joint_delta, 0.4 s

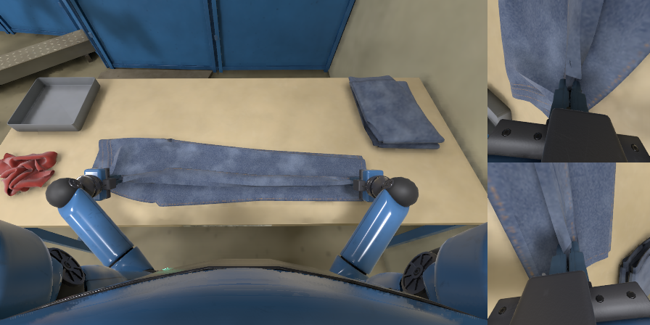R joints 37 -9 121 19 -87 -124, 429 -389 838, 52 0 -85, 85 0 52, 7. L joints 45 -3 115 24 -86 -131, 437 449 841, 57 0 -82, -82 0 -57, 7. Torso joints 642. Base. Head 0 60. Camera 97 0 1551, 50 0 -87, 0 -100 0

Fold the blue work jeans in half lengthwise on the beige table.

R482526493466448521528 L475529493448439530529 B500500500 E499500
